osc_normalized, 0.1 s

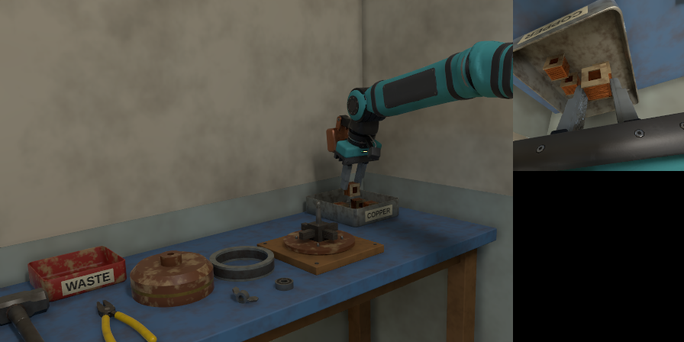R 850 245 99, 32 11 -94, -35 94 -1, 32. Base. Camera -499 626 405, 98 -10 -19, -11 -99 -4

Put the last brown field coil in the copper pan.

[0.000, 0.001, -0.031, 0.005, 0.003, 0.000, 1.00, 0.000, 0.000, 0.000]
